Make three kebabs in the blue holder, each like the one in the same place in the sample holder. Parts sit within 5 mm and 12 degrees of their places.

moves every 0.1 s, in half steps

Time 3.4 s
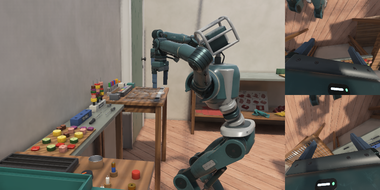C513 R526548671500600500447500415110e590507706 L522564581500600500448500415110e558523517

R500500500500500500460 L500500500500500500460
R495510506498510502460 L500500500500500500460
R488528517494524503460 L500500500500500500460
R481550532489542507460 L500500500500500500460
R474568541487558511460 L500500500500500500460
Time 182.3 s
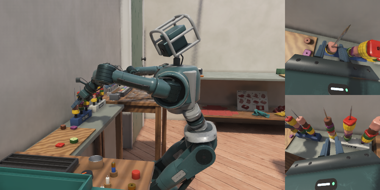C513 R435584693416550480478501597016e549559736 L400599612433573514520500598040e457541535

L512498497
L535496494
L556494484
L565494473
L553498451
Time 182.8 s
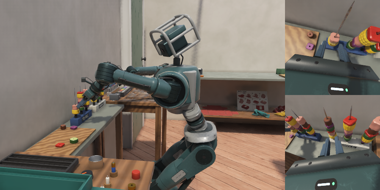C513 R435584693416550480478501597016e549559736 L410598609433572514520499598040e459539529

L526508426e522496428
L498516401500502498500e532506409
L486520388e541516398
L481524379e549526395
L481524377498502500500e557528399
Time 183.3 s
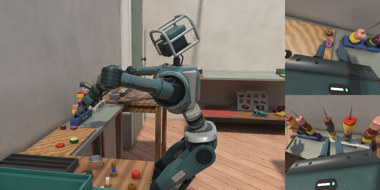C513 R435584693416550480478501597016e549559736 L411602584433573515521499598040e467541506

L481524377498504500500e564530404
L481522377e569530413
L481522377500502500500e570532425
L481522377e574534431
L482522382500502498500e568534445
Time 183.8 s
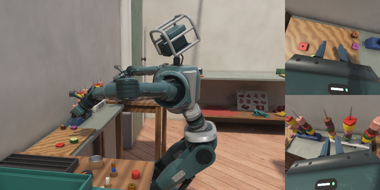C513 R435584693416550480478501597016e549559736 L406608552433573516523499597040e485550484

L484524388
L486522404500502500500
L490520427
L491512451
L495508469
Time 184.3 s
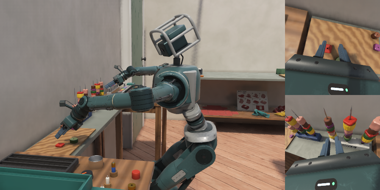C513 R435584693416550480478501597016e549559736 L402613530434573517524499597040e497556476

L498504484
L499502494
hold
hold
L500500500500502500500
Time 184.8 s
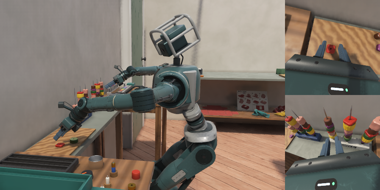C513 R435584693416550480478501597016e549559736 L401613528434573517524499597040e498557476

hold
L500500500500500500500
L500500500
hold
L500512500
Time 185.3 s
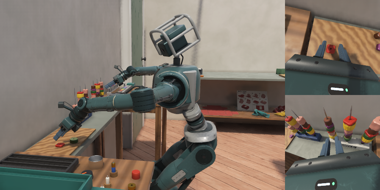C513 R435584693416550480478501597016e549559736 L401613528434573517525499597040e498557476

L500530500500502500500
L500542500
L500542500500502500500
L500530500
hold
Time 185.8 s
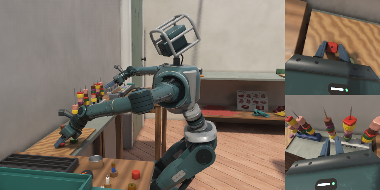C513 R435584693416550480478501597016e549559736 L402622528434573519526499596040e496558476

L500502500
L500500500
hold
L500500500500500500497
hold
hold
